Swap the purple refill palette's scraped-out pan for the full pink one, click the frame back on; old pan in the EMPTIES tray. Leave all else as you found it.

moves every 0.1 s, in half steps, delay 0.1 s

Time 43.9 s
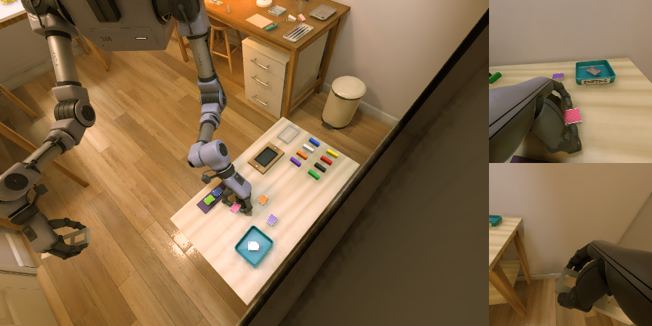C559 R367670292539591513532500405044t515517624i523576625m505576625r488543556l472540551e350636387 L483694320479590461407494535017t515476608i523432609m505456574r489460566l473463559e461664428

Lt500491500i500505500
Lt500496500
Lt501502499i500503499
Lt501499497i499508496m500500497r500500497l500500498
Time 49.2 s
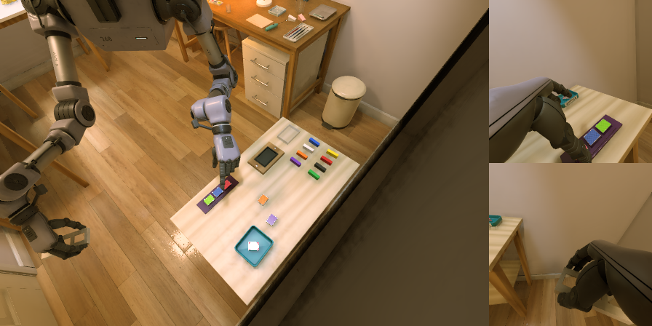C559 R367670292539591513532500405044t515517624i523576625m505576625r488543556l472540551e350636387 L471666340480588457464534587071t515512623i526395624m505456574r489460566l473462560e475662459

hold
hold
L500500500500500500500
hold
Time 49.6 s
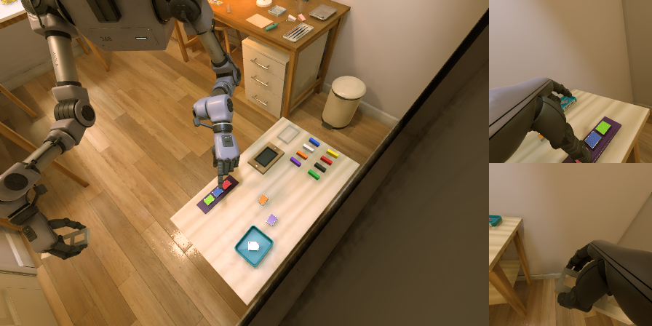C559 R367670292539591513532500405044t515517624i523576625m505576625r488543556l472540551e350636387 L471666340480588456466536587071t515512623i526395624m505456574r489460566l473462560e477661459

B499500501
B498501507
B494503517
B489505530
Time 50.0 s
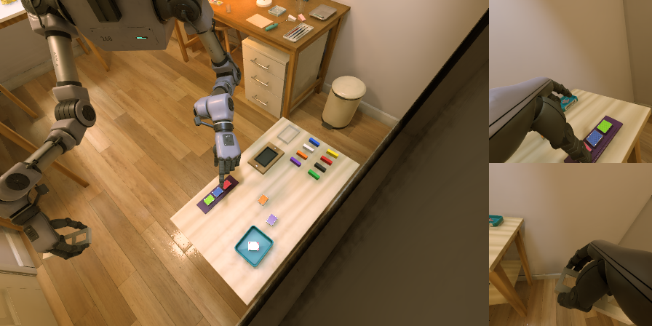C559 R371670292538591514534500406044t515517624i523576625m505576625r488543556l472540551e352636387 L474666343481588456464536586071t515512623i526395624m505456574r489460566l473462560e477661462

B485507542
B481508554
B478509563
B476509568
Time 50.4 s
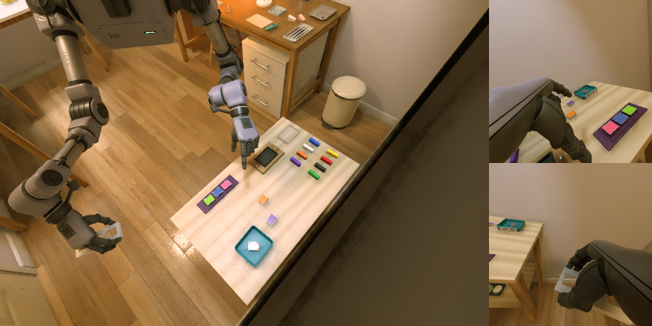C559 R401670297536591520548500412044t515517624i523576625m505576625r488543556l472540551e367636388 L495666363488588454451536580071t515512623i526395624m505456574r489460566l473462560e480661481

B474510573
B473511576
B473511577
B473511577
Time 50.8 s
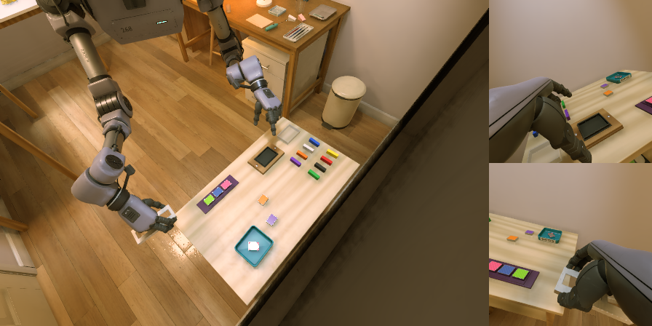C559 R441670313530591528567501425044t515517624i523576625m505576625r488543556l472540551e388636394 L518666398499588452435536567071t515512623i526395624m505456574r489460566l473462560e477661510

B474510572
B476509567
B480508559
B484507548
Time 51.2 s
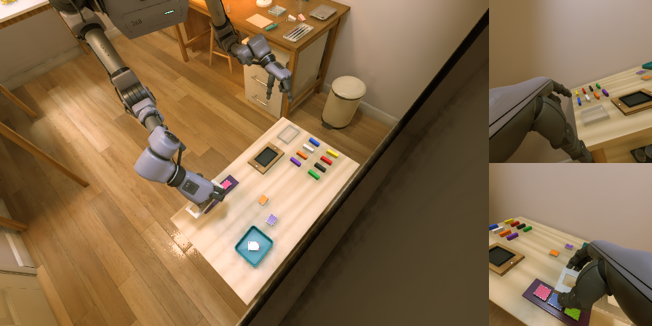C559 R474670335524591533580501441044t515517624i523576625m505576625r488543556l472540551e406636403 L532666434508588453423536552071t515512623i526395624m505456574r489460566l473462560e469661535

B488505535
B492504524
B496502512
hold
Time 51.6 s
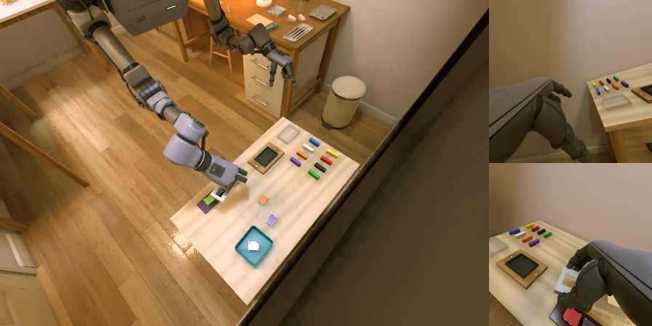C559 R485670345521591535585501447044t515517624i523576625m505576625r488543556l472540551e412636408 L535666449512588454419536546071t515512623i526395624m505456574r489460566l473462560e465661544

hold
hold
hold
hold
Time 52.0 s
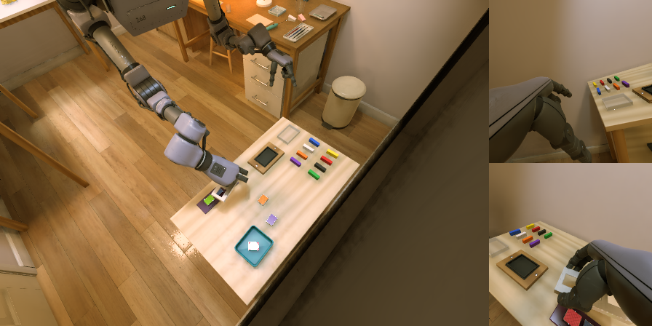C559 R485670345521591535585500447044t515517624i523576625m505576625r488543556l472540551e412636408 L535666448512588454419536546071t515512623i526395624m505456574r489460566l473462560e465661544

R482518497500512500500
R464538494500522500500
R456554495500526500500
R460554495498524499500
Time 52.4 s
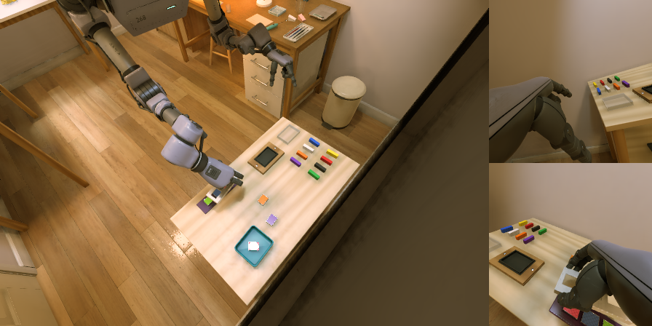C559 R479676344526591532577500437044t515517624i523576625m505576625r488543556l472540551e407643412 L535666448512588454419536546071t515512623i526395624m505456574r489460566l473462560e465661544

R470546495498520499500
R482532497500512500500
R492518498
hold
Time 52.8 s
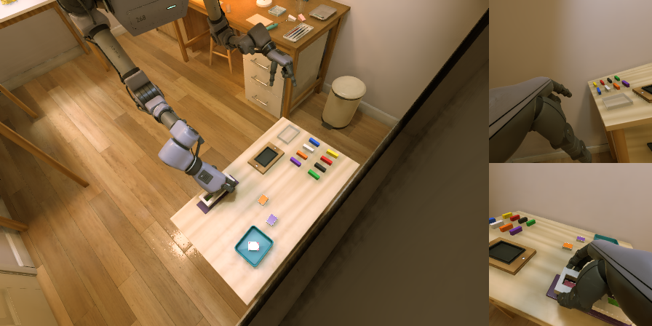C559 R475684343529591529571500429044t515517624i523576625m505576625r488543556l472540551e403647416 L535666448512588454419536546071t515512623i526395624m505456574r489460566l473462560e465661544

hold
hold
R500500500
Rt504530493i500486497m499485495
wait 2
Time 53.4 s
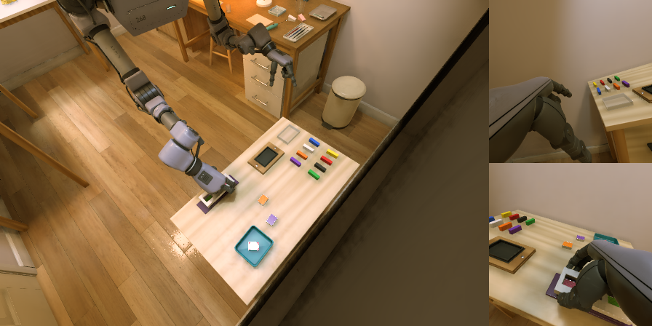C559 R475684343529591529571500429044t515517624i523576625m505576625r488543556l472540551e403647416 L535666448512588454419536546071t515512623i526395624m505456574r489460566l473462560e465661544

hold
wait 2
R499506498
R499512498499502502500
R501518498
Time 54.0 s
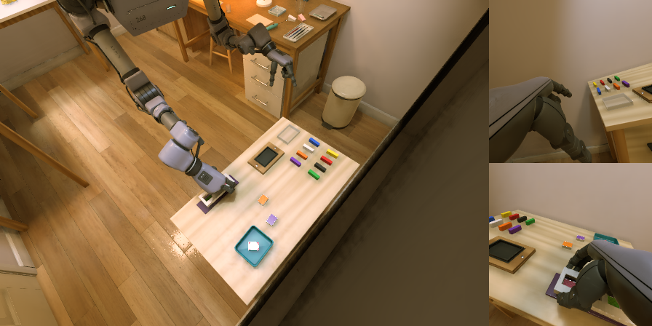C559 R475685343529591529571500429044t516516625i523576625m505575625r488543556l472540551e403647415 L535666448512588454419536546071t515512623i526395624m505456574r489460566l473462560e465661544

R502520501
R500516500
R498512499
Rt502530492i500486497m499486495
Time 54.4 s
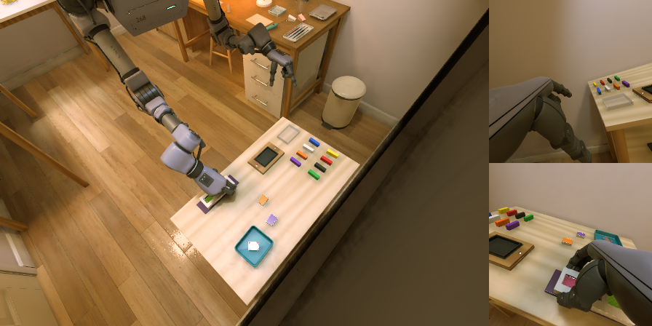C559 R475688343528592528570500429044t516516625i523576625m505575625r488543556l472540551e403647416 L535666448512588454419536546071t515512623i526395624m505456574r489460566l473462560e465661544

Ri500486497m499486495
Ri500486497m499486495
R500502500498500499500t501529493i500486498m499486496
Ri500486498m499486496
Ri500486498m499486496
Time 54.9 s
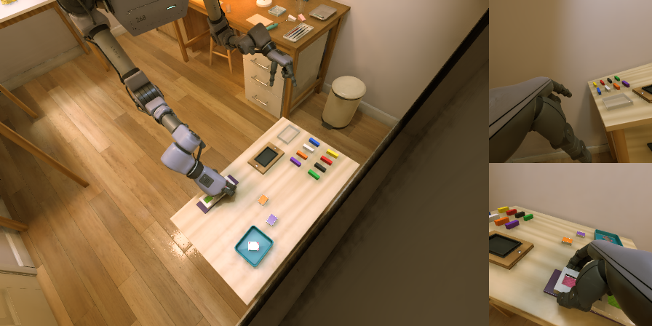C559 R475689342529592528570500429044t516516624i523576626m505575625r488543556l472540551e403648416 L535666448512588454419536546071t515512623i526395624m505456574r489460566l473462560e465661544

Rt501530492i500485497m499486495
Ri500485497m499486495
Ri500485497m499486496
Ri500486497m499486496
R499502502500498500500t500529493i500486497m499486496
R499498504500494500500i500486497m499486495
R499496504500492500500i500485497m499486495
R499500502i500486497m499485495
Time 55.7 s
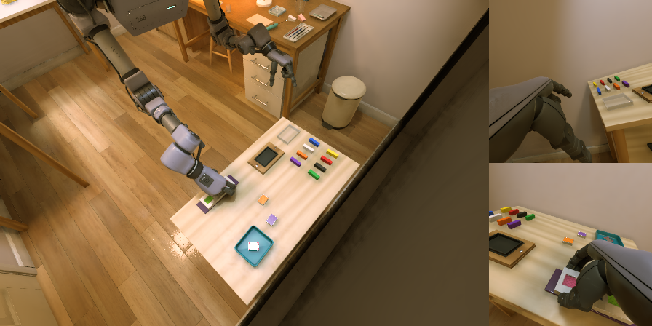C559 R474688343528592529572500431044t514517624i523575625m505576625r488543556l472540551e403647415 L535666448512588454419536546071t515512623i526395624m505456574r489460566l473462560e465661544

R500504500t503529493i500486498m499485496
R500506500t504529493i500486498m499485496
R500506500502500501500i500486498m499485496
Ri500486497m499485495
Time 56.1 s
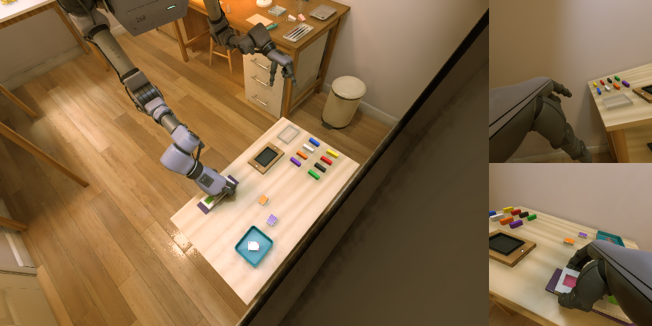C559 R475689343528592529573500431044t514516624i523575626m505576625r488543556l472540551e403647415 L535666448512588454419536546071t515512623i526395624m505456574r489460566l473462560e465661544

Ri500486497m499485496
Rt503530492i500486497m499485495
Ri500486497
Ri500486498m499485496
Rt503529493i500486497m499486496
Ri500486497m499486496
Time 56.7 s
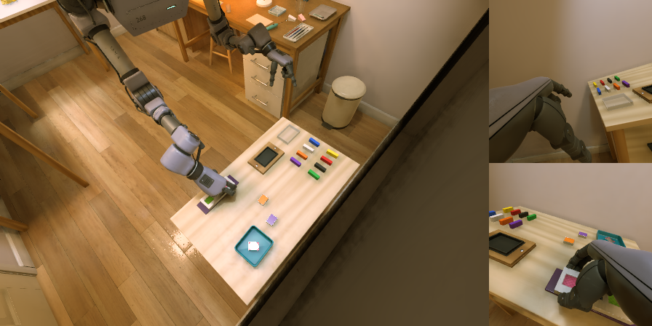C559 R475689343528592529573500431044t515517624i523576626m505576625r488543556l472540551e403647415 L535666448512588454419536546071t515512623i526395624m505456574r489460566l473462560e465661544

Ri500485497m499485496
Ri500485497m499485495
Ri500486498m499485496
Ri500486498m499485496
Ri500486498m499485496
R499504502t501515498i500492499m499492498
R499506502t500499500i500500499m500499500
Rm500501500
Ri500501500
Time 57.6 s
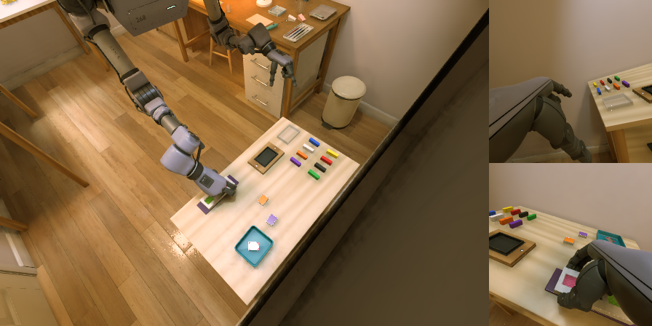C559 R475689343528592529573500431047t515515625i523576625m505576625r488543556l472540551e403647415 L535666448512588454419536546071t515512623i526395624m505456574r489460566l473462560e465661544

Rt499500500m500501500
Rt500499500i500501501m500501500
Rt500495500i500505500m500505500
Rt500493500i501507500m500509501r500498504l500499504
R500490500498500499500t500496500i500505500m500510501r500497506
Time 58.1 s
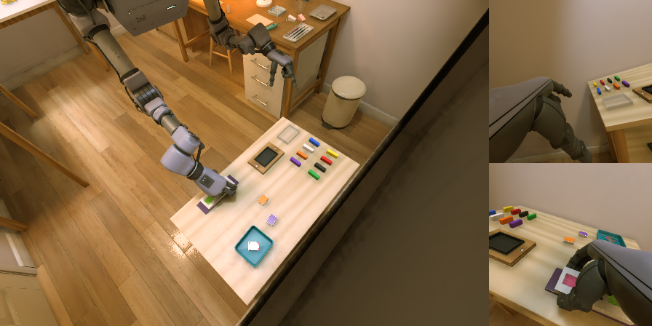C559 R475689343528592529573500431053t515512625i524580626m505579624r488543556l472540551e403647415 L535666448512588454419536546071t515512623i526395624m505456574r489460566l473462560e465661544

R499468496497500497500t500499500m500509501r500498507l500499505
R502458486492500491500m500502500r500499506l500499504
R501468475484502485500i500499500m500497500r500500504l500499504
R501482469479502479500t500501500m500496500
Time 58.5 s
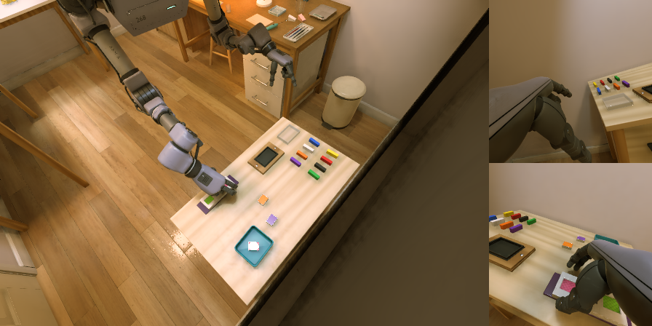C559 R475683341532592525573493432061t515509625i524584626m505588625r489540564l473538557e401648415 L535666448512588454419536546071t515512623i526395624m505456574r489460566l473462560e465661544

R499488466477502479500r500500501
R501494469480502482500m500498500r500500501
R502506478486502485500
R499516489490502491500
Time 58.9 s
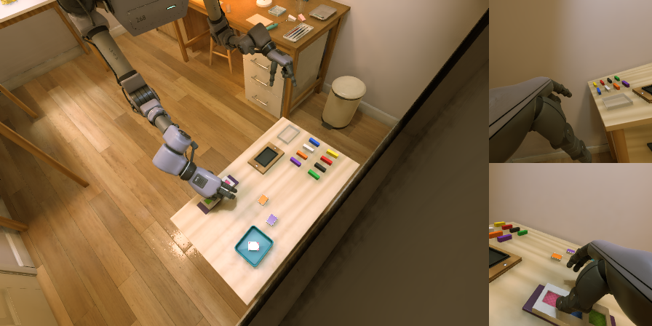C559 R475681333544589510569473433059t515510625i524583626m505584626r489540566l473538559e398650415 L535666448512588454419536546071t515512623i526395624m505456574r489460566l473462560e465661544

R494518498
R494518505
R493524508
R492528512
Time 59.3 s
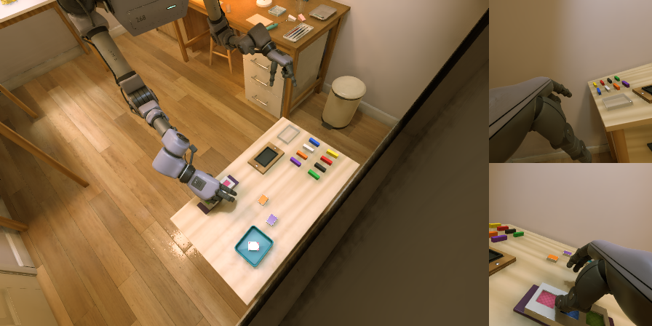C559 R475682332547588507568469434056t518512624i524583626m505583626r489540566l473538559e396651415 L535666448512588454419536546071t515512623i526395624m505456574r489460566l473462560e465661544

R494532513t496497500
R497532512t494494500
R499530512t493492501
Rt492490501
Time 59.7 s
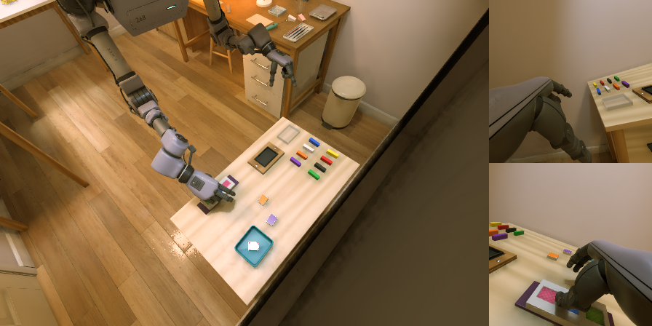C559 R473683333547588507568469433052t519516624i524583626m505583626r489540566l473538559e395651416 L535666448512588454419536546071t515512623i526395624m505456574r489460566l473462560e464661544

Rt491489501
Rt490487501
Rt489486500
R507522506t489486500
R519510499t489485499
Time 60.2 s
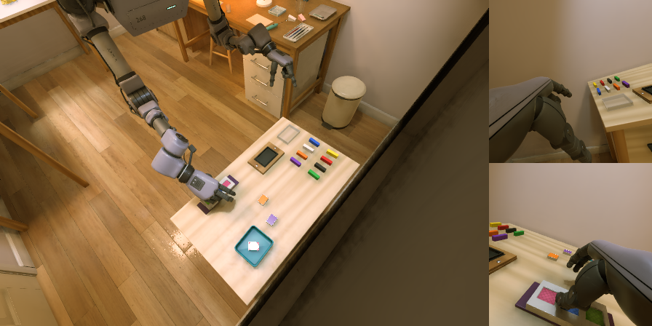C559 R474683333546588507568470433054t517514625i524583626m505583626r489540566l473538559e396651415 L535666448512588454419536546071t515512623i526395624m505456574r489460566l473462560e465661544

R521496498t489486499
R515482498
R494456500
R475426501t503498500i501506500m500506500
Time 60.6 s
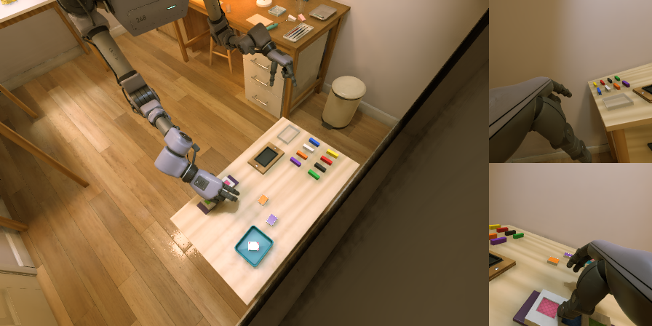C559 R477677332546588507568470433068t507501624i524583626m505583626r489540566l473538559e398649414 L535666448512588454419536546071t515512623i526395624m505456574r489460566l473462560e465661544

R453424505t507499501i501509500m500509500
R436436506t507497501i501512500m500512500
R423446507t505494501i501511500m500511500
R419450506t502492500i501511500m500511500
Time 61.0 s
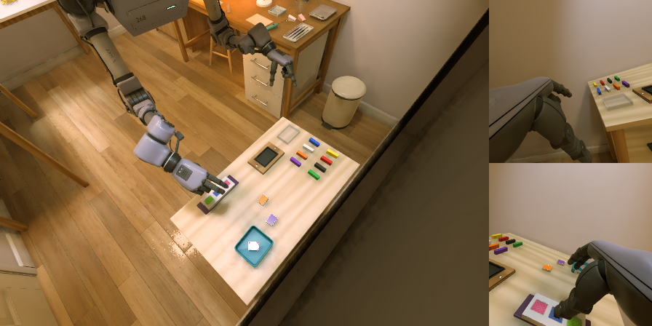C559 R464663333547588506568469433083t514497625i525596626m505595626r489540566l473538559e389653414 L535666448512588454419536546071t515512623i526395624m505456574r489460566l473462560e465661544

R432460505t501491498i501508499m500511500
R451472504i501506498
R475486501
R490494499
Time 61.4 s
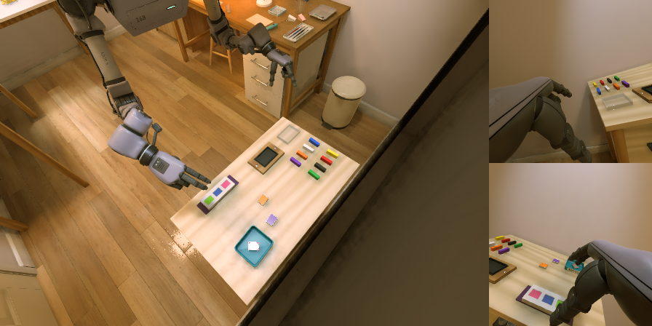C559 R453656334547588507568469434096t515488623i526604624m505606626r489540566l473538559e379654412 L535666448512588454419536546071t515512623i526395624m505456574r489460566l473462560e465661544

Ri500501500
hold
hold
hold
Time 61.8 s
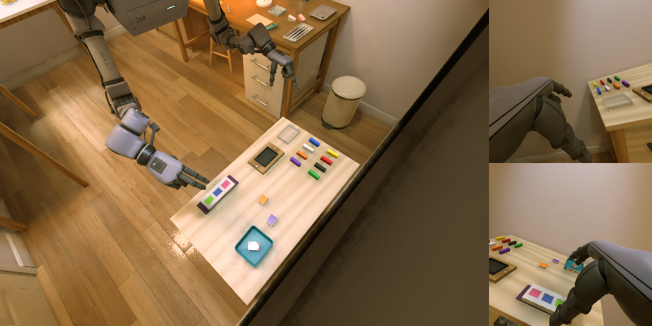C559 R452656334547588507568469434096t515488623i526606624m505606626r489540566l473538559e378654412 L535666448512588454419536546071t515512623i526395624m505456574r489460566l473462560e465661544

hold
hold
hold
hold
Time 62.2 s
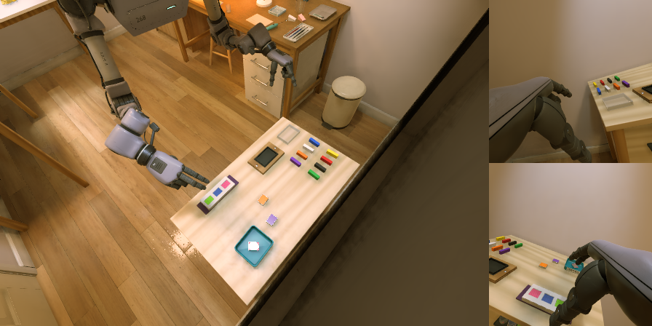C559 R452656334547588507568469434096t515488623i526605624m505606626r489540566l473538559e379654412 L535666448512588454419536546071t515512623i526395624m505456574r489460566l473462560e465661544

hold
hold
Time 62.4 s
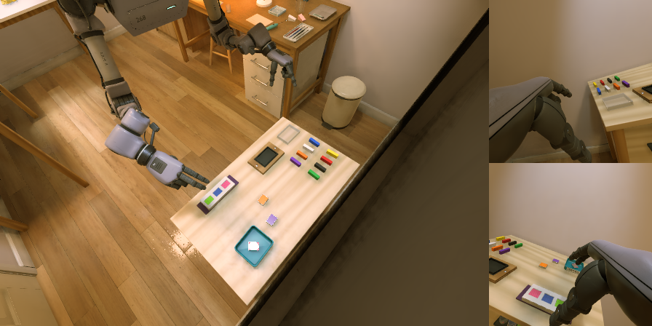C559 R452656334547588507568469434096t515488623i526605624m505606626r489540566l473538559e379654412 L535666448512588454419536546071t515512623i526395624m505456574r489460566l473462560e465661544

hold
hold
hold
hold
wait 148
done
